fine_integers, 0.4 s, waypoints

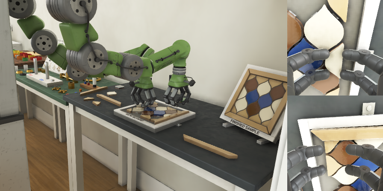R 601 -201 59, 0 0 -100, -100 4 0, 31, tips 18 -24 130, 18 23 131, -18 23 131, -18 -23 131. L 532 -45 31, -1 0 -100, -2 100 0, 17, tips 19 17 130, 18 -16 131, -18 -16 130, -18 16 131. Base. Camera -346 -955 463, 67 69 -29, 72 -69 3
60125,-20079,5918,-21792,22621,-49,3075,1817,-2357,13024,1842,2317,13078,-1842,2321,13063,-1842,-2312,13075,53241,-4521,3070,380,-31355,-57,1717,1866,1721,13011,1842,-1597,13067,-1842,-1588,13048,-1842,1589,13065,0,0,0

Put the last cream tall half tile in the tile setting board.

60124,-20085,5917,-21796,22625,-54,3088,1845,-2373,13112,1842,2346,13089,-1842,2325,13092,-1842,-2394,13109,53221,-4541,2475,373,-31365,-53,230,1864,1318,12800,1842,-805,12681,-1842,-796,12561,-1842,784,12736,-11,4,1
